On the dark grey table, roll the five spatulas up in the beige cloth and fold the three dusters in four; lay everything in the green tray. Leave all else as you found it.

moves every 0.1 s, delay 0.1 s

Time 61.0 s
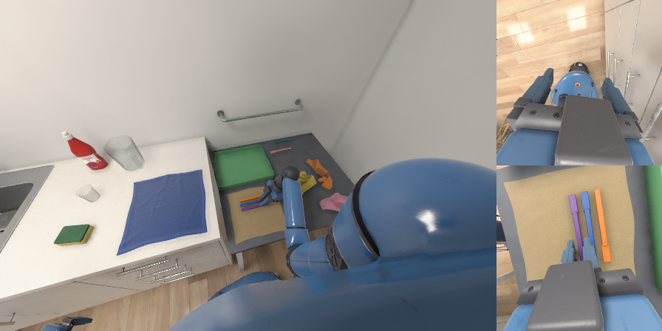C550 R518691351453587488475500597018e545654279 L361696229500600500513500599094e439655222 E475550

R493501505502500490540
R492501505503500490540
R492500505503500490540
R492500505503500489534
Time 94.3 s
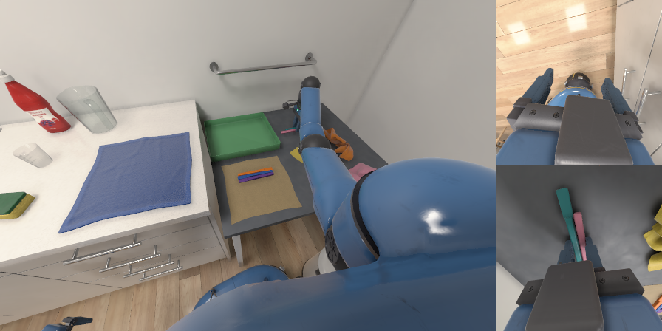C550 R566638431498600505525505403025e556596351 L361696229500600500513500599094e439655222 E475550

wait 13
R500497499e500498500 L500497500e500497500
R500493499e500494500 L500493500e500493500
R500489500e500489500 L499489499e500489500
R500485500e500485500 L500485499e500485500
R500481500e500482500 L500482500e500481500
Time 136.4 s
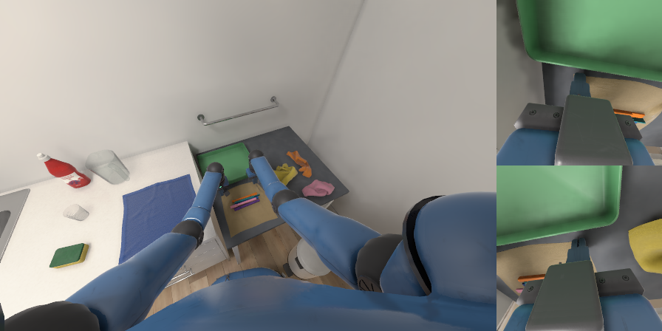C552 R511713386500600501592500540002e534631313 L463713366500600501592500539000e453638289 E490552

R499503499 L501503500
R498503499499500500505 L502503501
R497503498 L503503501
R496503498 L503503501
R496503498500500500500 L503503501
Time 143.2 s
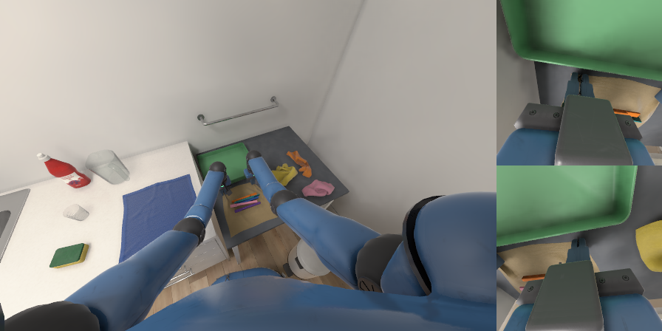C552 R508713385500600500592500539002e532631313 L466713368500600501592499539008e454636290 E490552

hold
hold
hold
hold
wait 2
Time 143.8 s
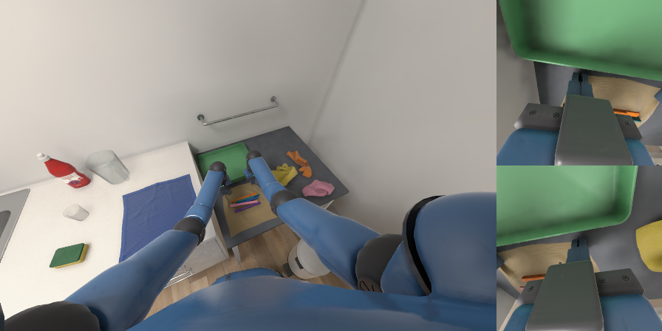C552 R508713385500600500592500540002e532631313 L466713368501600500592499539005e454636291 E490552

L498504499500499500509
hold
L498504499499500500509
hold
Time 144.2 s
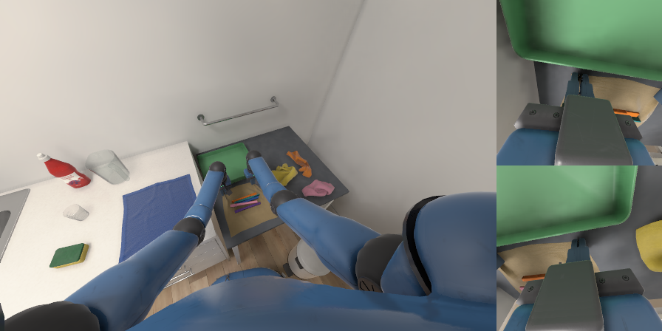C552 R508713385500600500592500539002e532631313 L466713368501600501592499540007e454636291 E490552

hold
hold
hold
hold
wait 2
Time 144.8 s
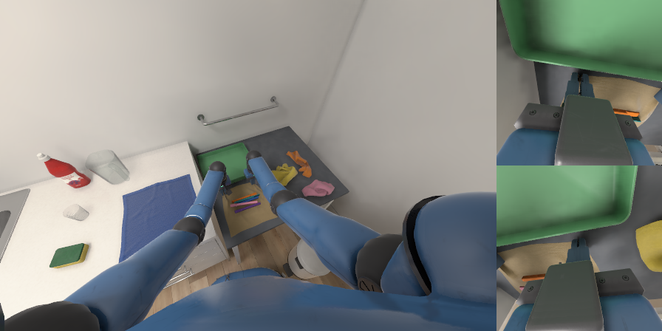C552 R508713385500600500592500539002e532631313 L466713368501600500592499539008e454636291 E490552

hold
hold
hold
hold
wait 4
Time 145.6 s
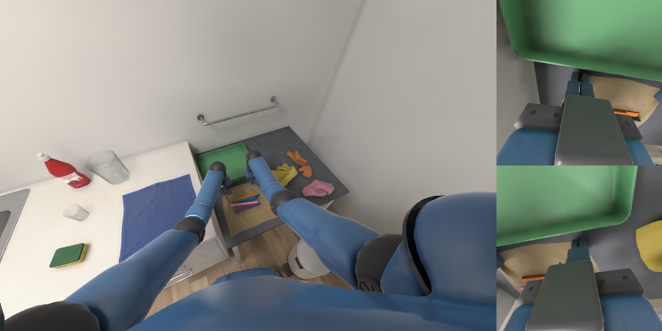C552 R508713385500600500592500539002e532631313 L466713368501600500592499539008e454636291 E490552

hold
hold
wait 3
L498505499500500501505
hold
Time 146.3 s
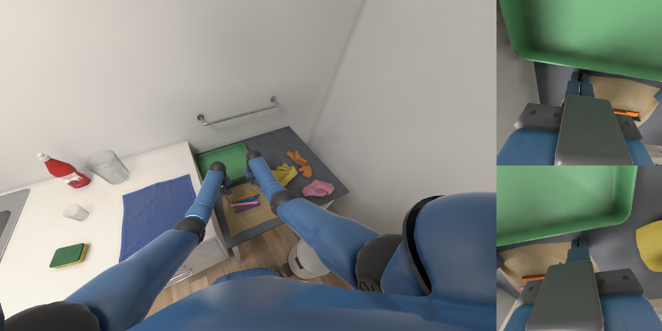C552 R508713385500600500592500539002e532631313 L466713368501600500592499539008e454636291 E490552

hold
hold
L499505499499500500505
hold
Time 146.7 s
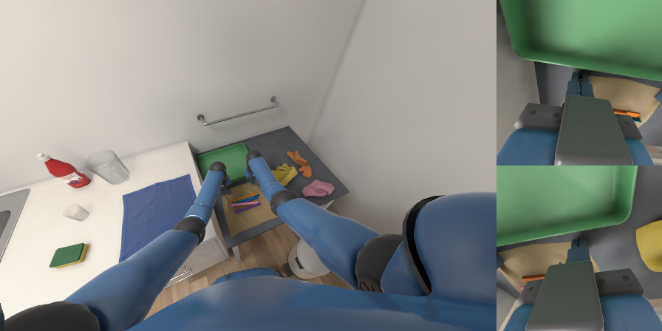C552 R508713385500600500592500539002e532631313 L466713368500600500592500539007e454636291 E490552

L499505499500500500505
hold
hold
R501501499501500500500 L499502498500499501500
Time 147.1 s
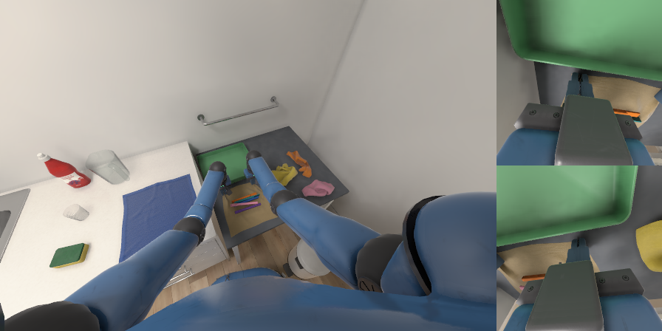C552 R508713385500600500592500540002e532631313 L466713368500600501592499539006e454636291 E490552

R501498499 L499500498501499501500
R502495499503500501500 L499496497503499502500
R502492498504500502500 L499492496504499502500
R503491496505500502500 L500491495505500503500
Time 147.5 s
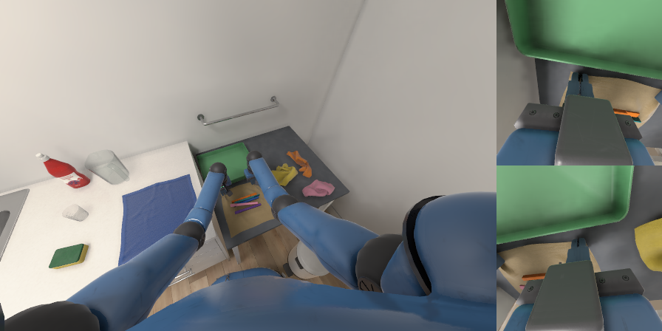C552 R508712384498600503592500540002e534634309 L466712366499600504592500540006e454638287 E490552

R504490496506500502500 L501491494505500503500
R504491495507500502500 L501492494506500503500
R503492495507500502500 L500492495506500504500
R503492496506500502500 L500492495506500504500
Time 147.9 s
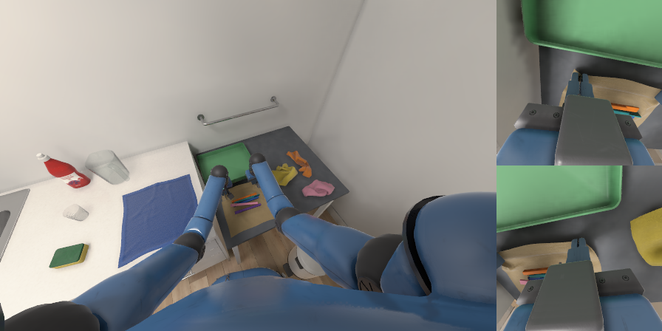C552 R509708382494599512592500540002e537641301 L467708365495599513592499540006e454643280 E490552

R503492496506500502500 L501492494506500503500
R504492495507500503500 L501493494506499503500
R504492495507500503500 L501493494506499503500
R504493494507500502500 L502493493506500503500
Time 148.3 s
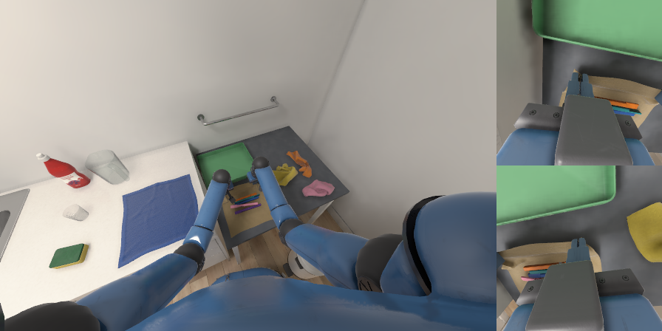C552 R510704380490597522592501540002e540645292 L468705362491597522592500540006e454646273 E490552

R504494493506500502500 L501494492506500504500
R504495493506500502500 L501495492506500504500
R505495493507501502500 L502495492506500503500
R505495493507501503500 L502495492506499503500
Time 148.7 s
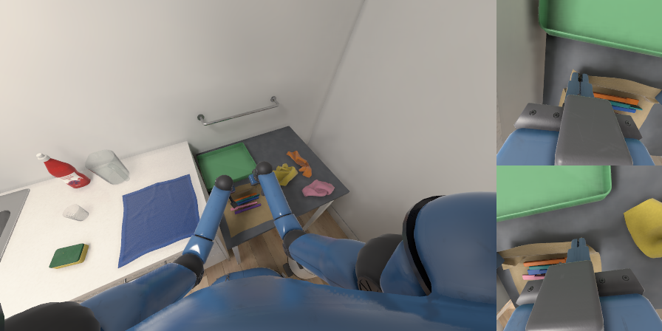C552 R511702377487594530592500540002e543649284 L469702359487594531592500540006e454649266 E490552

R504494493506500503500 L502495492506500503500
R504494493506500502500 L502495492506500503500
R504494493507500502500 L502495491506500503500
R504496493507500502500 L502496492506499503500
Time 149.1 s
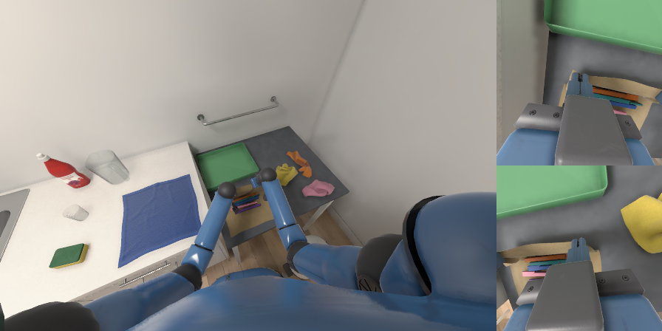C552 R512700374483590539592500540002e545652276 L471700356483590539592500540006e454651259 E490552

R505497493506500502500 L502497492506499503500
R505498492506501503500 L502498491506500504500
R504498492507501503500 L502499491506500504500
R505498492507500502500 L502499490506500503500
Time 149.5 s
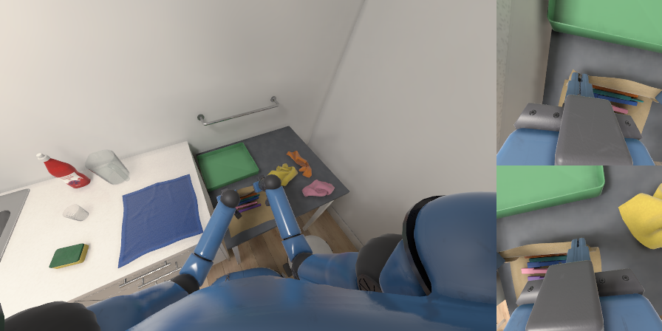C552 R514699370479586547592501540002e548654267 L472699353479586547592500540006e453653252 E490552

R505499492506500502500 L502499490506500503500
R505499492506500503500 L502499491506499503500
R505498492506500502500 L502498492506499503500
R504498493505501502500 L501499493505500502500
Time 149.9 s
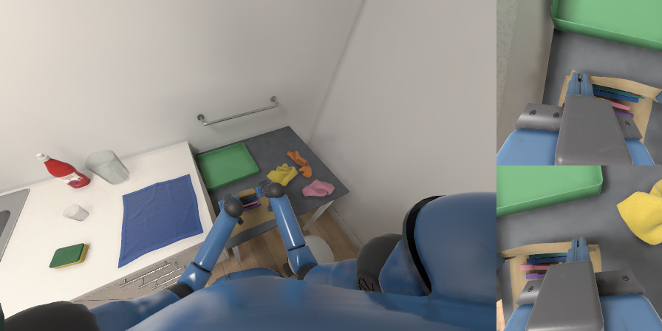C552 R516698367475580555591501540002e551654258 L473698349476580555592500540006e451654246 E490552

R503499495504501501500 L501499494503500502500
hold
R501499500501500500500 L499500499
hold
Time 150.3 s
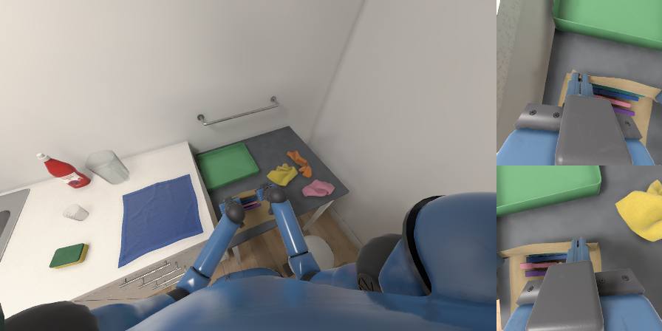C552 R516698365474577558592500540002e552655254 L474698347475577558592500540006e450654243 E490552

hold
R502500499501501500500 L499500498502500501500
R503500497503501501500 L500500496
R504499495504500501500 L501500493503499501500
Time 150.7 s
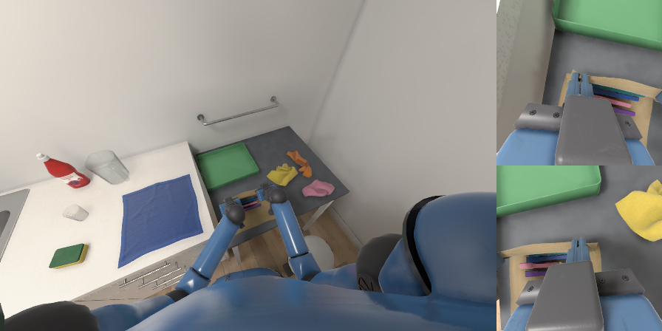C552 R516698364474576559592500540002e552655253 L474698346475576560592500539006e450654242 E490552

R504499493504500501500 L502499492504499502500
R504499493505500501500 L502499491505500503500
R505499493505501502500 L501499492505500503500
R505499493505501502500 L502500492504499502500
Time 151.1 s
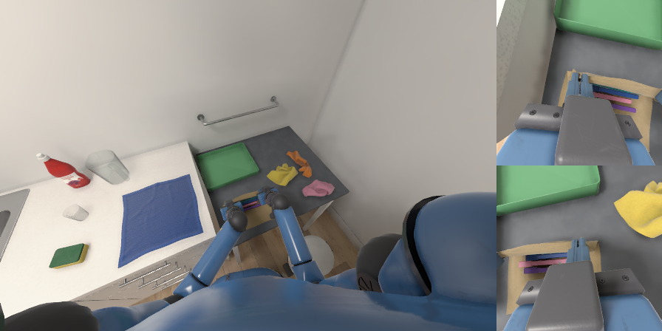C552 R518698361472572564592500540002e554654247 L476698344473571564592500539006e448654239 E490552

R505500493505501501500 L502500491504499502500
R505501493504500501500 L502501491504500502500
R504501493504500502500 L501501492504500502500
R504501493504501502500 L501502492504499503500
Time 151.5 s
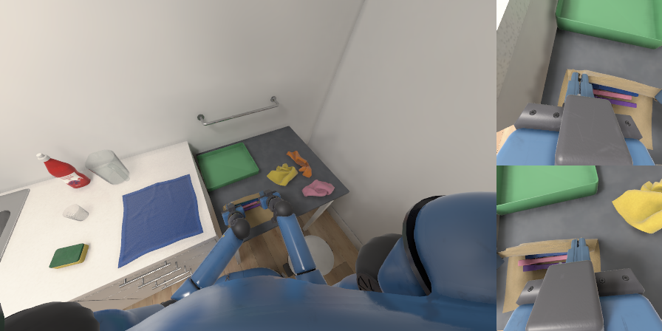C552 R519698358470567568592500540002e555653241 L477698340471567569592499539006e446655237 E490552

R504502493504501501500 L501503492504499502500
R505503493504500501500 L501503492504499502500
R504503494504500501500 L501503492503500502500
R504503494504501502500 L502504492503500502500
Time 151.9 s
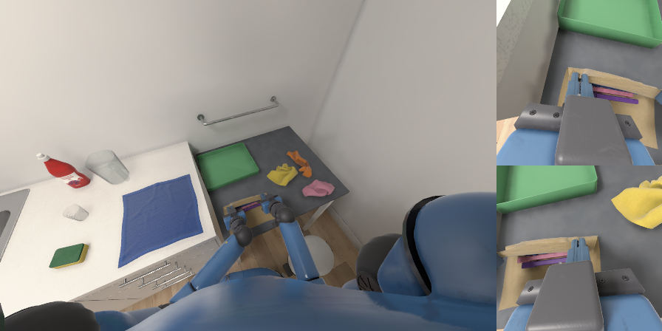C552 R520699355469562572592500540002e556652236 L478699337469561573592500540006e445655235 E490552

R504503493504501502500 L501504492504499502500
R504502494504500501500 L501503493503499502500
R503501496 L500502495
hold
